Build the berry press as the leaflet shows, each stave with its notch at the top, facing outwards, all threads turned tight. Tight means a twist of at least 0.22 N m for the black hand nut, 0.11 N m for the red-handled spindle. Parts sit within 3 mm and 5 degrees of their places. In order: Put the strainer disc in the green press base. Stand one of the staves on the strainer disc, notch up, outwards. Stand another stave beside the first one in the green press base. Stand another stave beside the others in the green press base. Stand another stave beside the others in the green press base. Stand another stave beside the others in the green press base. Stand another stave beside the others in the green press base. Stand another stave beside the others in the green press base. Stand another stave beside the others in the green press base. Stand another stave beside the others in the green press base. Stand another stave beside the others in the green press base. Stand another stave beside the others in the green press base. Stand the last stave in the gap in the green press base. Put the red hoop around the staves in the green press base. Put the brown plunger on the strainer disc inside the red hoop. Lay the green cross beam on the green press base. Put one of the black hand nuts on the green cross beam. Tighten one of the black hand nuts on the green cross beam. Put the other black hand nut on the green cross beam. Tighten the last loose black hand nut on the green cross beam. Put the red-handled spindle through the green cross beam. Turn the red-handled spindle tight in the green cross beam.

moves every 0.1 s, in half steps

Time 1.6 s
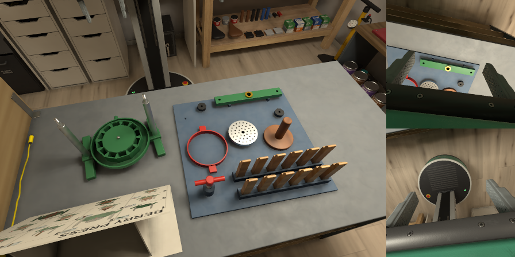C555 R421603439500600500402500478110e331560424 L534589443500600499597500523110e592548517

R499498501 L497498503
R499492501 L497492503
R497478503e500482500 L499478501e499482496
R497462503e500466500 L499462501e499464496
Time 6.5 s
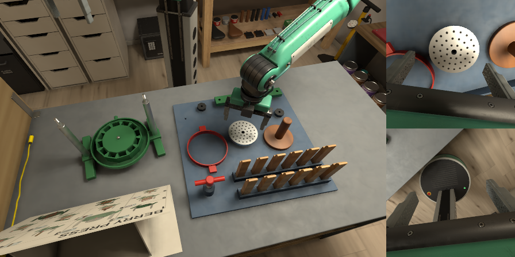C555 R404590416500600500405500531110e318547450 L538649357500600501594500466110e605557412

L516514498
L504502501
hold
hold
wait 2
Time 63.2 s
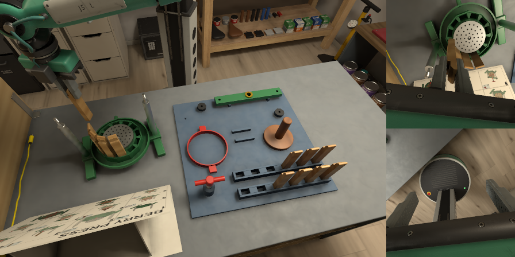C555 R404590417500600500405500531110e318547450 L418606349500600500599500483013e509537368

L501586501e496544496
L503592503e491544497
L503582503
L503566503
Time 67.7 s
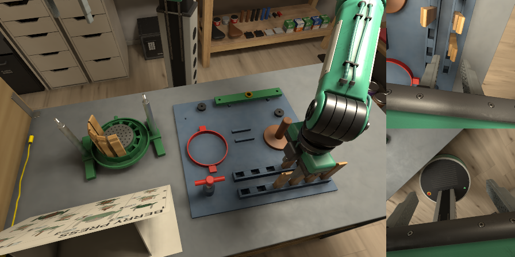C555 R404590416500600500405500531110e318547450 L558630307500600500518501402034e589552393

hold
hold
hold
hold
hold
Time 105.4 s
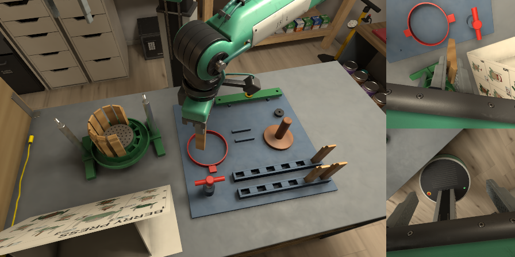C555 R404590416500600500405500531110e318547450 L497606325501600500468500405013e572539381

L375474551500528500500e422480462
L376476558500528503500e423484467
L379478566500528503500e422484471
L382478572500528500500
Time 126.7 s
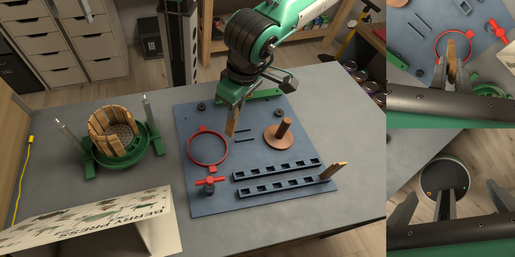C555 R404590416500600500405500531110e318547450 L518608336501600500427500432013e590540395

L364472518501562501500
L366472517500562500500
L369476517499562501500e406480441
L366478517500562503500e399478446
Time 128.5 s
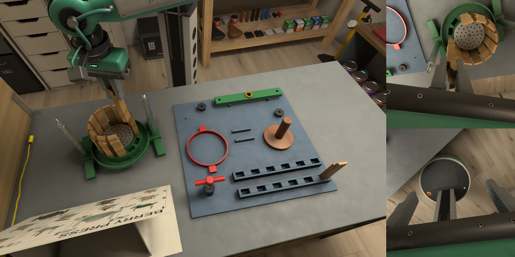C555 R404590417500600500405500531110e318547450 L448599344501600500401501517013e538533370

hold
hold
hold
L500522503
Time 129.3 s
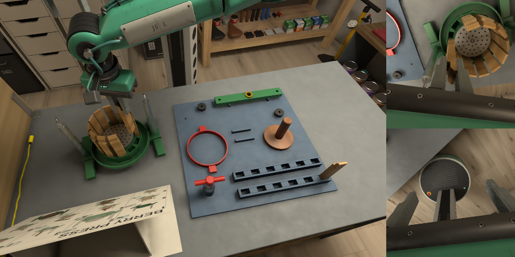C555 R404590416500600500405500531110e318548450 L448616343501600500401501517013e537540369

L500586503e487548493
L501566504e490534496
L503548503
L501536501
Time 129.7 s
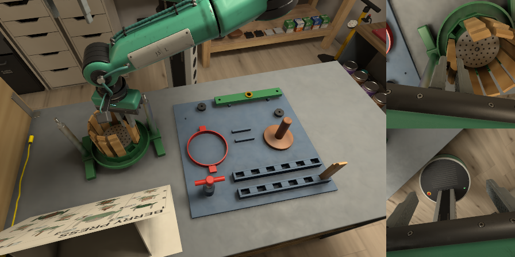C555 R404590416500600500405500531110e318547450 L448630343501600500401501517013e535547368

L500532503
L501532504
L501528501
L501516501
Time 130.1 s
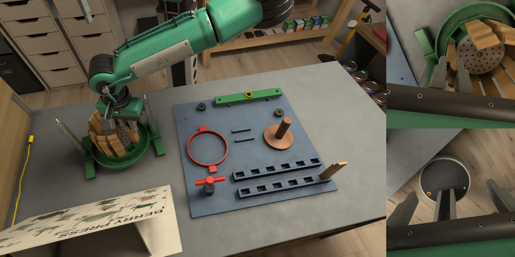C555 R404590417500600500405500531110e318547450 L448636343501600500401501517013e534551367

hold
hold
L501498501
hold
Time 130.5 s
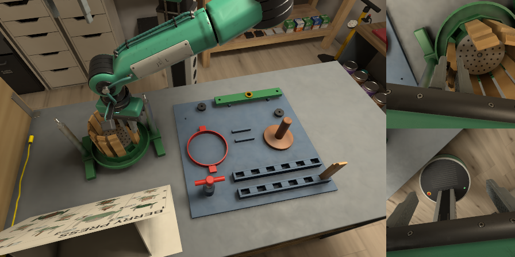C555 R404590417500600500405500531110e318547450 L448636343501600500401501517013e534552367

hold
hold
L500498503500500500513
hold
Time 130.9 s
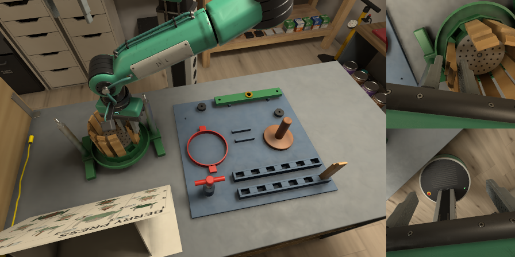C555 R404590417500600500405500531110e318547450 L448636343501600500401501517026e534552367

L501498501
L503484503
L503462503
L506442503
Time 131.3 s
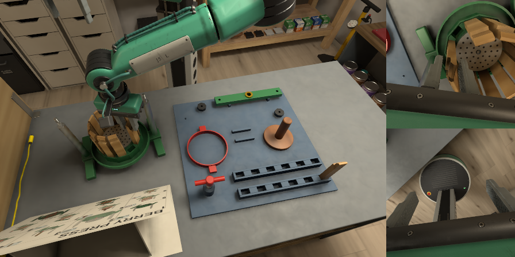C555 R404590416500600500405500531110e318547450 L448631343501600500401501517026e535550368

L514432500
L541438493500496500500e537468508
L578458487500490500508e564474515
L610474479500476500500e589486523
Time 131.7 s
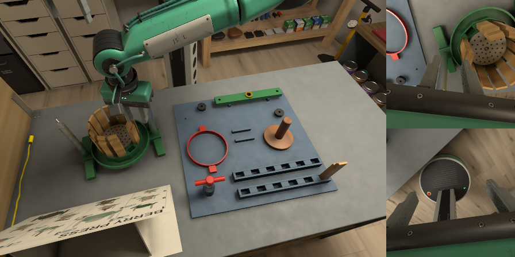C555 R404590417500600500405500531110e318547450 L460620341500600500401501511034e544543370

L630484476500458500500e601494532
L638490476500446500500e606498540
L638496476500442500500e599500544
L636500476501440499500
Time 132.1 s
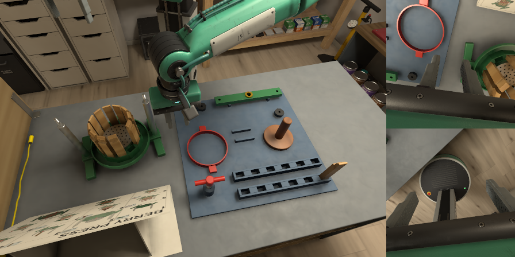C555 R404590417500600500405500531110e318547450 L490619335500600500404500472034e567542378

L637502475500438497500
L637502475499438499500
L636504476499440499500e568508550
L633506476500440500500e557502548
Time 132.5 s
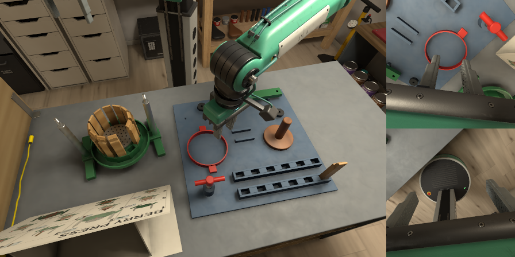C555 R404590416500600500405500531110e318547450 L519620329500600500427500432034e585545390

L634506475500440500500
L637508475500438497500
L633510476500440497500
L633512476500440497500e527508529
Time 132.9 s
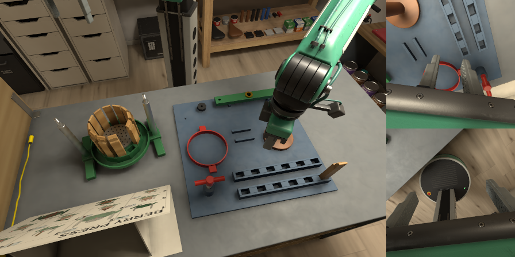C555 R404590416500600500405500531110e318548450 L549623323500600500465500406034e596547401

L633510476499440499500e521506524
L634510475499440499500e516506518
L633514476499444499500
L624516476499456499500
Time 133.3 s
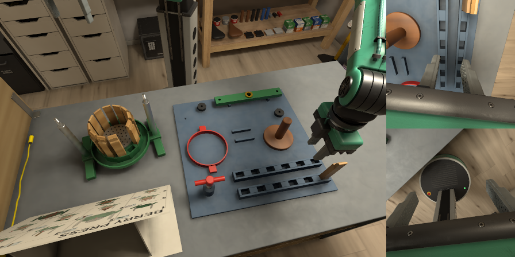C555 R404590416500600500405500531110e318547450 L578626317500600500508500400034e601549406

L616518479499470499500
L585514485500484500500
L555512492
L525508497499498499500
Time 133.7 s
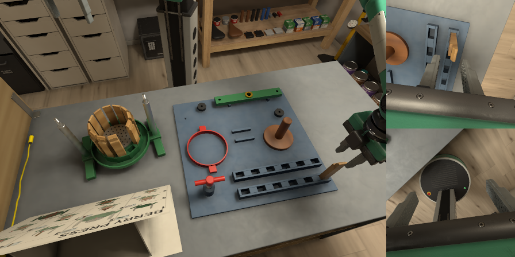C555 R404590416500600500405500531110e318547450 L595630314499600501518501402034e600551406

hold
hold
L497496503
hold
L497496503
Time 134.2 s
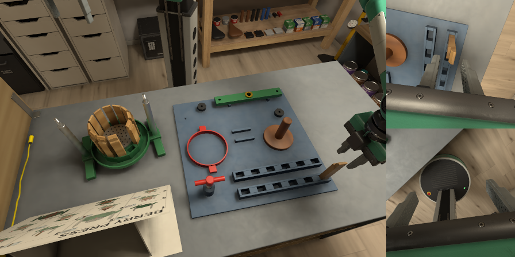C555 R404590416500600500405500531110e318547450 L596630314500600500519500402034e600552405

L494496503
hold
hold
hold
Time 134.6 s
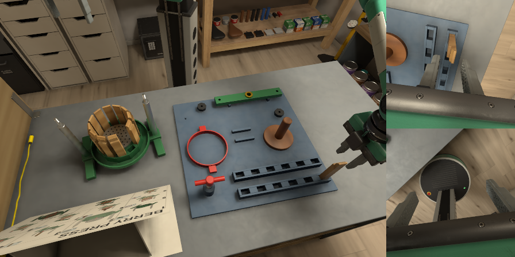C555 R404590416500600500405500531110e318547450 L595630314500600500519500402034e600552405

L501512501500502500500
L504530501
L503544503e487510482
L500546503e486508483
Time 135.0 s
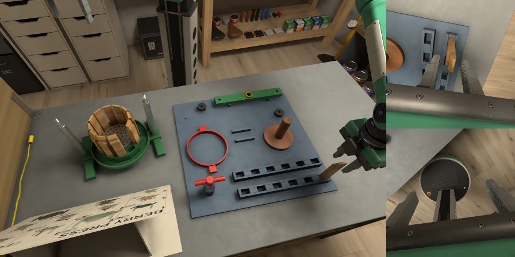C555 R404590416500600500405500531110e318547450 L596637314500600500518500402034e599553404

L500538503
L500526503
L499510504
L499500504
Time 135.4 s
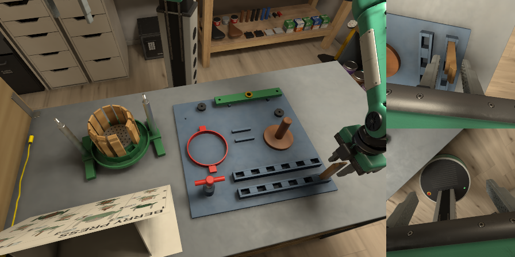C555 R404590416500600500405500531110e318547450 L596643314500600500518500402034e598555402

hold
L499496501500500500473
hold
hold
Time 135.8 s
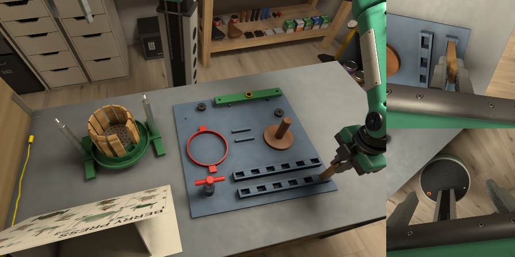C555 R404590416500600500405500531110e318547450 L596643314500600500518500402013e598555402

hold
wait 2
L499476504
L497454503
L492436503
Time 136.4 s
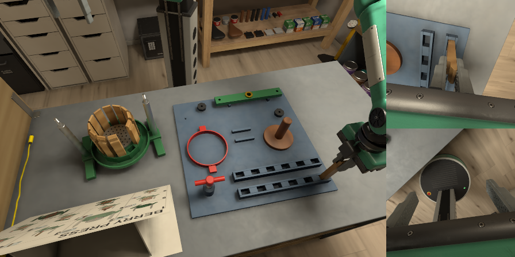C555 R404590416500600500405500531110e318547450 L596638314500600500518500402013e599554403

L477432506
L448436510500504500500
L415444515500510500500e500480500
L390450518500526500500e496478496
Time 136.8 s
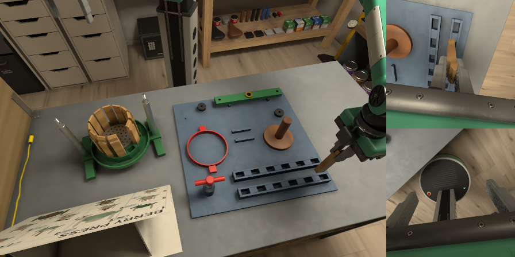C555 R404590416500600500405500531110e318548450 L585625315500600500515500401013e601550406

L380454519500544500500e489480486
L376458521500558500500
L374464522501568501500
L373466521501572501500
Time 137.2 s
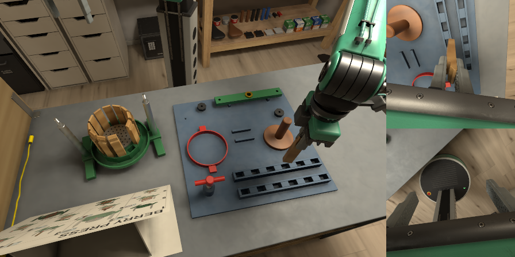C555 R404590416500600500405500531110e318548450 L559616319501600500474500404013e599546403

L373468521501572501500
L371470522499572501500e459482457
L371472522499574501500e452480452
L373470521501572501500e446478452
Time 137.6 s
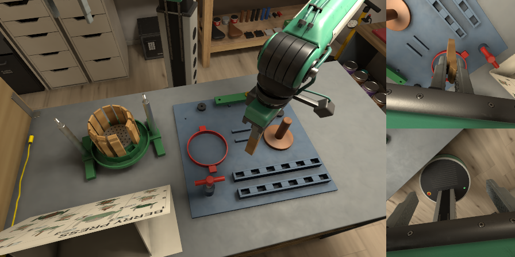C555 R404590416500600500405500531110e318547450 L532611323501600499427500431013e591543396

L370472521501574501500e440484450
L373472521500572500500e435484450
L370474521499574501500e427484448
L370476521500572503500e419484448
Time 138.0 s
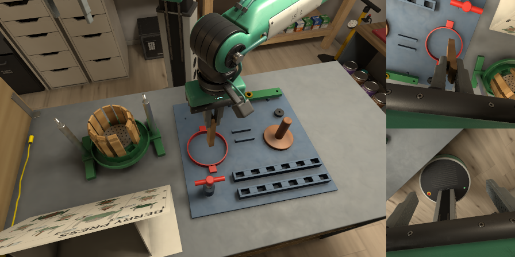C555 R404590416500600500405500531110e318548450 L504605327501600500402501480013e577539385

L371478522501572501500
L373478521500572500500
L373478521499572501500e406492458
L373480521500566503500e399488463
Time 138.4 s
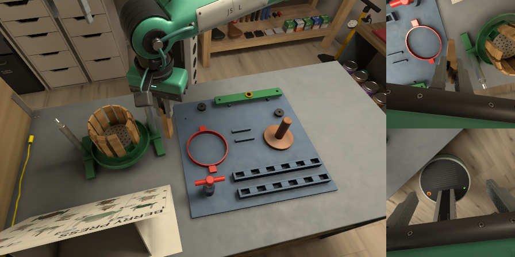C555 R404590416500600500405500531110e318547450 L476601332501600500406501534013e559536375

L373482521500560503500
L386486519500542500500
L401492518500526500500
L429496512e433502488
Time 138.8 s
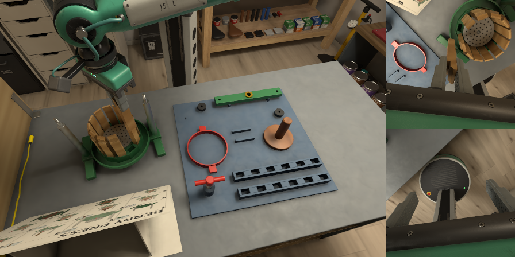C555 R404590416500600500405500531110e318547450 L451598335501600500422500563013e538536370

L456502507499502501500e458498495
L480502506
hold
hold
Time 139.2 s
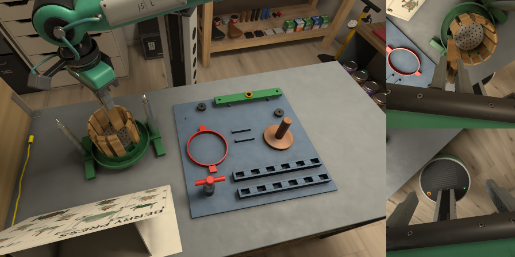C555 R404590417500600500405500531110e318547450 L444599336500600500423500564013e533535369

hold
hold
hold
L504498501
hold
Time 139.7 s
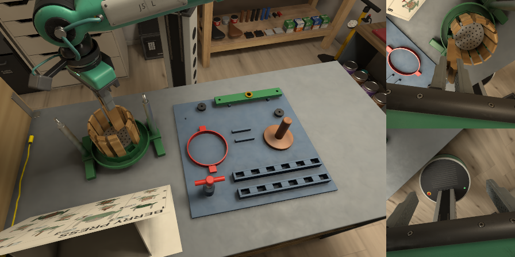C555 R404590417500600500405500531110e318547450 L445599336500600500423500564013e533535369

L504498501
hold
hold
hold
L501522504
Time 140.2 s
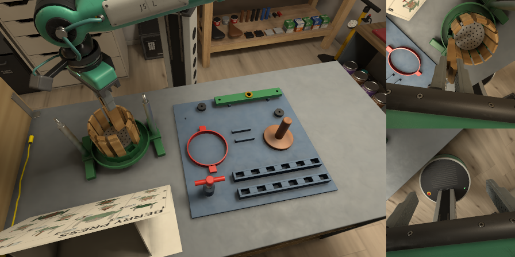C555 R404590417500600500405500531110e318547450 L445599336500600500423500564013e533535369

L500548506
L501572504
L500584503497502500500e491540494
L501590504e489542494
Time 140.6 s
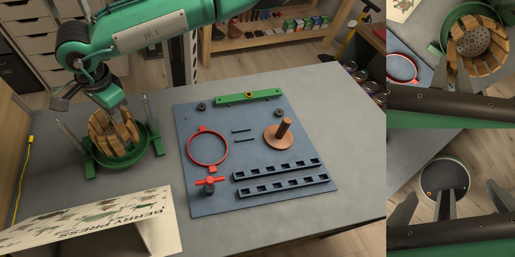C555 R404590416500600500405500531110e318548450 L445616336500600499423501564013e532542368

L501584504e490542496
L501566501e491536497
L501548501e489530497
L501538501e490524499
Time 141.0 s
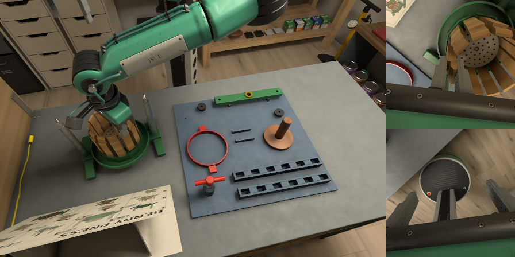C555 R404590416500600500405500531110e318547450 L445630336500600499423501564013e531550367

L501534501e490520499
L500532503
L500526503
L503514503
